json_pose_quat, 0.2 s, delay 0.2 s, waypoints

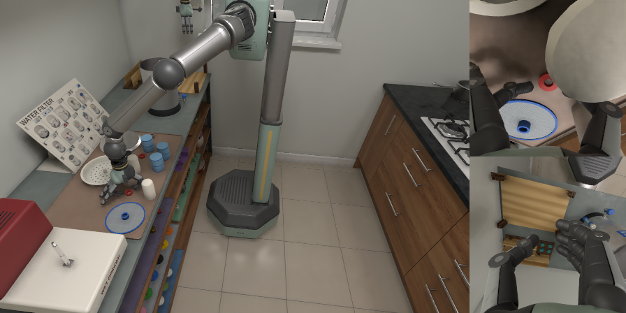R 438 -402 1222, 0 -1 -100, -28 96 -1, 25, tips 0 -23 145, 23 21 147, 0 21 146, -23 20 146. L 481 610 856, 2 1 -100, -80 -60 -2, 39, tips 0 29 129, 23 -100 132, 0 -28 131, -23 -102 129. Base. Camera -15 1313 1723, 6 -75 -66, -99 -10 3
{"right": {"position": [0.438, -0.402, 1.222], "rotation": [0.001, -0.141, 0.990, -0.005], "gripper": 0.025, "thumb": [0.000, -0.023, 0.145], "index": [0.023, 0.021, 0.147], "middle": [0.000, 0.021, 0.146], "ring": [-0.023, 0.020, 0.146]}, "left": {"position": [0.481, 0.610, 0.856], "rotation": [0.010, -0.895, 0.445, -0.004], "gripper": 0.039, "thumb": [0.000, 0.029, 0.129], "index": [0.023, -0.100, 0.132], "middle": [0.000, -0.028, 0.131], "ring": [-0.023, -0.102, 0.129]}, "base": [0.000, 0.000, 0.000]}

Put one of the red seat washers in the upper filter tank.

{"right": {"rotation": [0.000, -0.145, 0.989, -0.005], "gripper": 0.024, "thumb": [0.000, -0.022, 0.145], "ring": [-0.023, 0.021, 0.146]}, "left": {"position": [0.482, 0.609, 0.845], "rotation": [0.011, -0.895, 0.445, -0.005], "index": [0.023, -0.103, 0.129], "middle": [0.000, -0.028, 0.130], "ring": [-0.023, -0.103, 0.130]}, "base": [0.000, 0.000, 0.001]}
